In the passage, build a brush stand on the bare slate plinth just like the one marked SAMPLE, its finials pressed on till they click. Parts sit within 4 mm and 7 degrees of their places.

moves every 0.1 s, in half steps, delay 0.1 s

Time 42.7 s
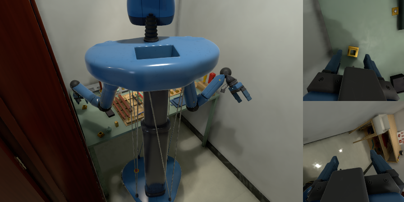C538 R662691494555564447514430430094e577711507 L349748561497597525599500514058e417707503

L500522502
L500528502
L500530504
L498530504502500502500
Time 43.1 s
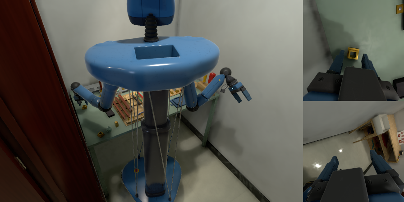C538 R662691494555564447514430430094e577711507 L349754562497597525599500514052e417707503

L498524504
L500518502
hold
hold
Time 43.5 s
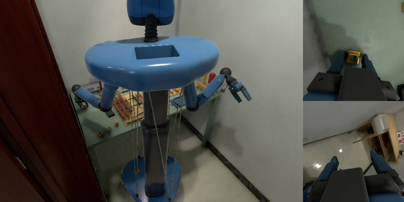C538 R662691494555564447514430430094e577711507 L349758563496596526599500514052e418707503

hold
hold
L500500500500498500460
L500500500500498500460
L500500500500500500460
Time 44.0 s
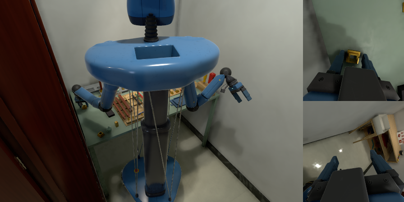C538 R662691494555564447514430430094e577711507 L349758563496596526599500515052e418708502

hold
L500500500500500500461
hold
L500498500
L500492500
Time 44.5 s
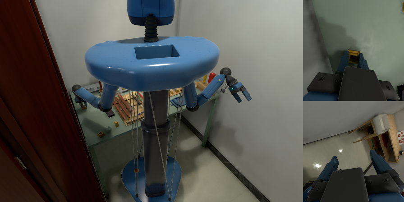C538 R662691494555564447514430430094e577711507 L349758563496596526599500514028e418708503

L500482500
L500466500
L504452502500502500500
L529438505504504500500
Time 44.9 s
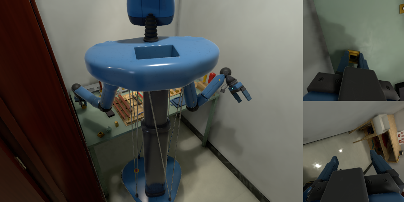C538 R662691494556564447514430430094e577711507 L349753563496597526599501514028e417707503

L558432512508506501500
L580446517507502505500
L593464522507494505500
L597480522504486504500
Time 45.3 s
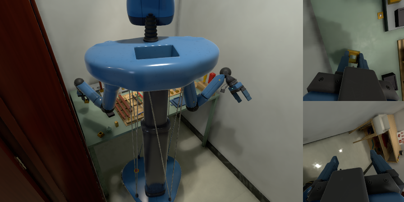C538 R662691494556564447514430430094e577711507 L360741565494595530599502512028e424710501

L599494519502480502500
L600514515498478496500
L596530514495480492500
L584548515493482493500
